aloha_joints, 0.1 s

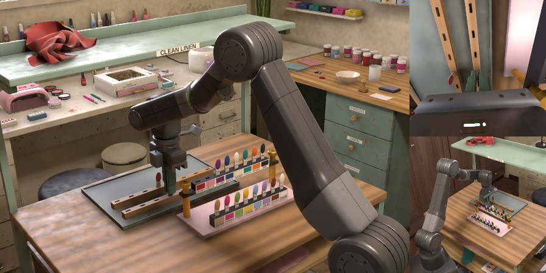R joints -29 46 69 0 65 103, 599 228 48, 0 0 -100, -96 -28 0, 5. Torso joints 406. Base. Camera -573 523 706, 87 -29 -39, -33 -94 -3
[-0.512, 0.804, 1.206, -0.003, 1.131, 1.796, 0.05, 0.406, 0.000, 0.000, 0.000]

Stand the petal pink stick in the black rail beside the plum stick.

[-0.512, 0.781, 1.190, -0.003, 1.170, 1.795, 0.00, 0.406, 0.000, 0.000, 0.000]
